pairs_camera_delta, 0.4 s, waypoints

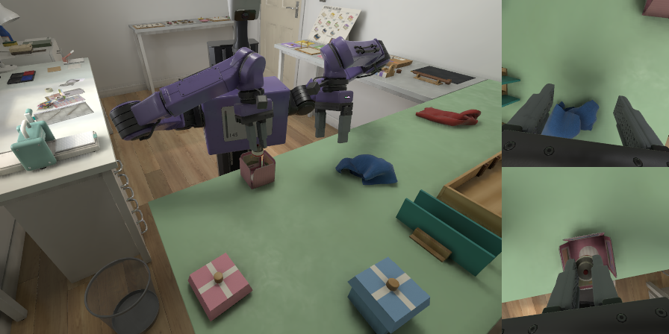R 21 -64 724, 14 91 40, -89 29 -36, 21. L 228 -89 722, 2 95 31, -44 -26 86, 80. Base. Camera 519, -1 -79 -61

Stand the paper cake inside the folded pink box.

R: position x=+0 y=+31 z=+22 rotation rx=+0.0 ry=+0.1 rz=+0.0 grip=-2 | L: position x=+0 y=+0 z=+0 | base forward=+0 left=+0 turn_left=+0.0
